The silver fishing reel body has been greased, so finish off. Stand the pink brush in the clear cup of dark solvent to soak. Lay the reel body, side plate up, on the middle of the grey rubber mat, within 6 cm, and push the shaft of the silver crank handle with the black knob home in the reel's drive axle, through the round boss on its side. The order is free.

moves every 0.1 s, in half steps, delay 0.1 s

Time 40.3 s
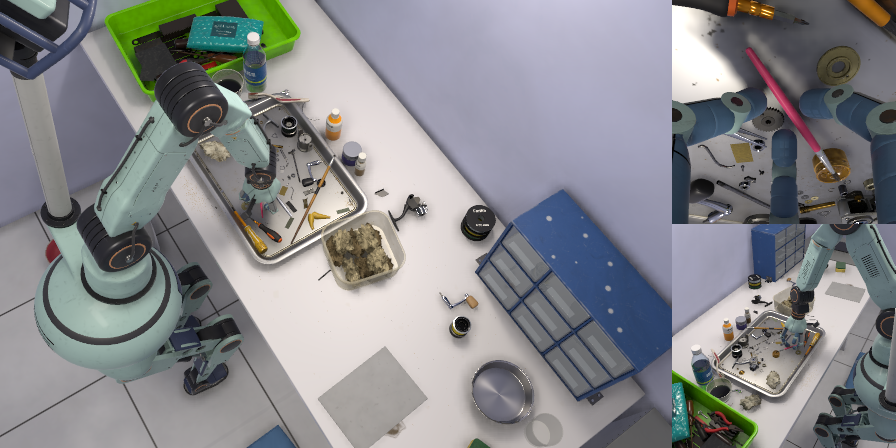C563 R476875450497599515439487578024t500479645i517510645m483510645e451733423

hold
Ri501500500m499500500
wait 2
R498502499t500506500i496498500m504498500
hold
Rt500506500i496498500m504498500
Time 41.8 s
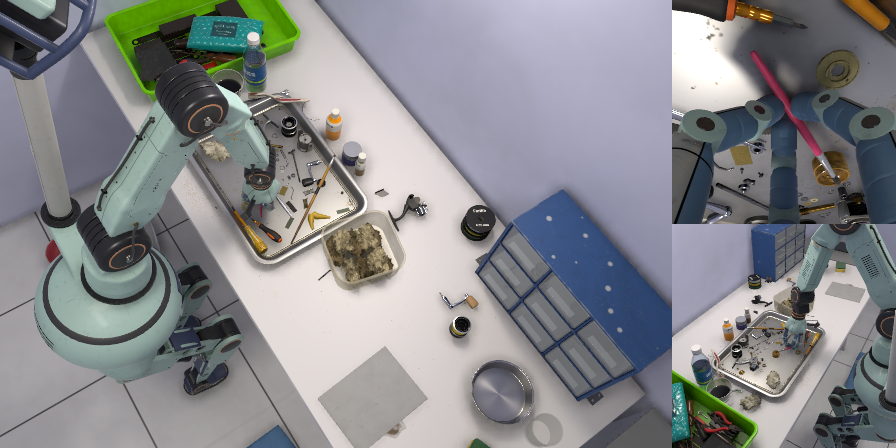C563 R476876450498599515439487578006t500492648i511507647m490506647e451733423

Rm505497500
Ri498497499m502499499
Rt500508496i491494496m508495494
Rt500513493i485491492m513492490
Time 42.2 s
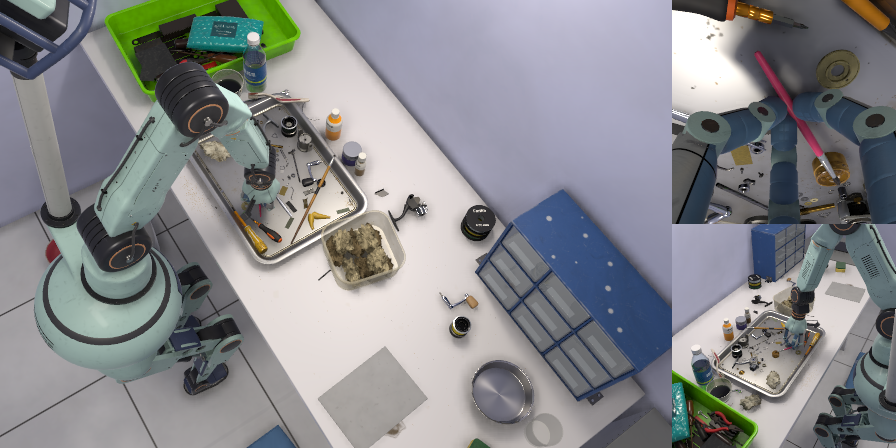C563 R476876450498599515439487578004t500493647i512508647m493504648e451733423

hold
hold
Rt500508496i491494495m508495495
Rt500506497i494495497m506496497
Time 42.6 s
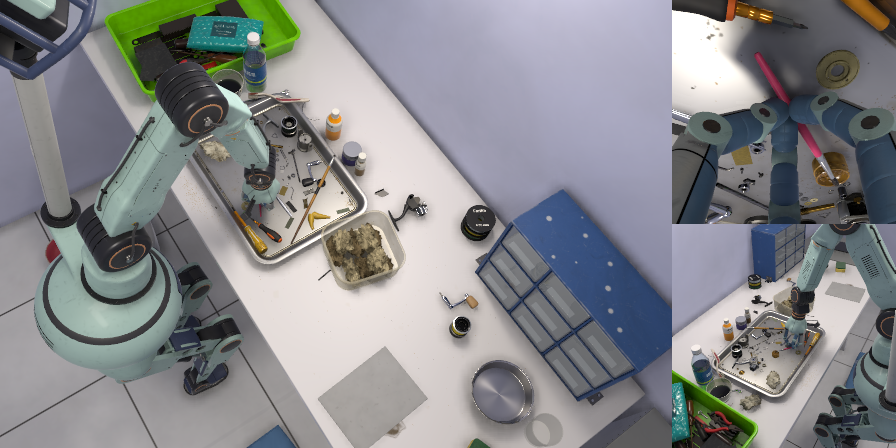C563 R476876450497599515439487578000t500495647i510507646m494504646e451733423

hold
hold
R500488500m506496496
R499474502
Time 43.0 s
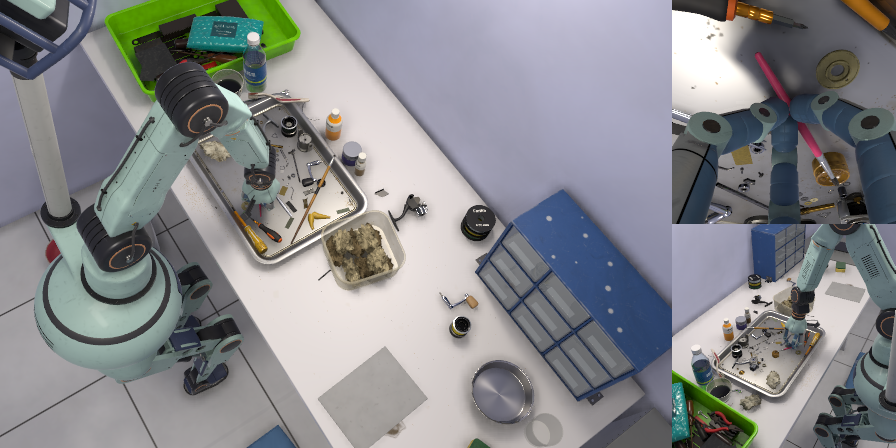C563 R476876450497599515439487578001t500495647i510507647m493504647e451733423

R498458506499498497500
R496446516495494496500t500507497i495497497m508495496
R488444541488488493500t500508496i494496496m509494495
R483452564483482489500i493495496m510494494
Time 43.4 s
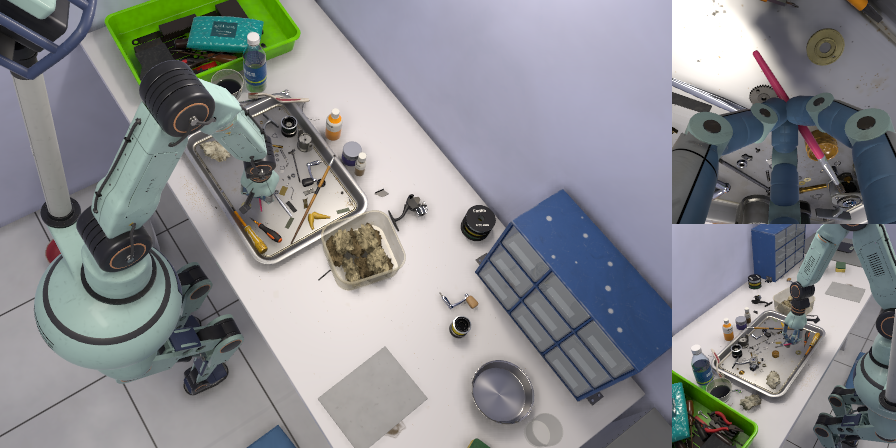C563 R475867452499599514437489577000t500495647i508505645m493505646e445728419

R482456577478478485500t500509495i492495495m511493493
R481458581477476482500t500510494i491494494m512492492
R480460582479476483500t500511494i490494494m513492492
R479460586478476485500i489494493m513491491
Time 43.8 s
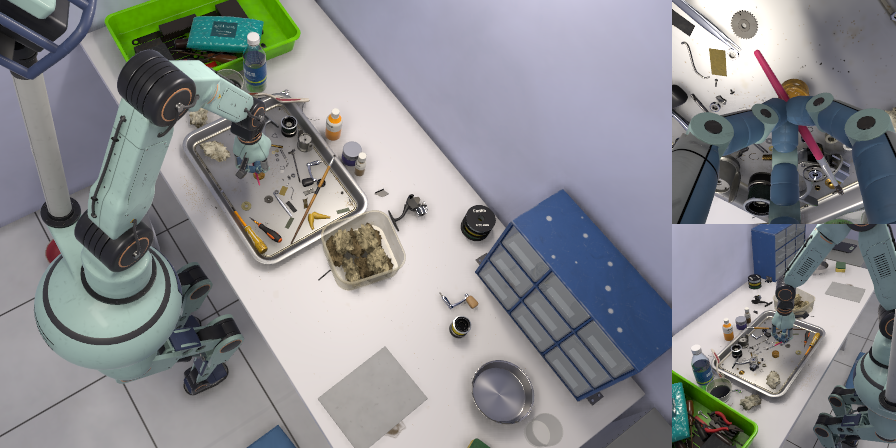C563 R472857467509600499425507566000t500496647i508505645m493505647e437726423

R477464584478474485500t500511493i488493492m514491490
R477468584479474483500t500513492i487492491m516490489
R477472585479476483500t500514492i486491490m517489488
R477478585478476485500t500514491i485491489m518489487
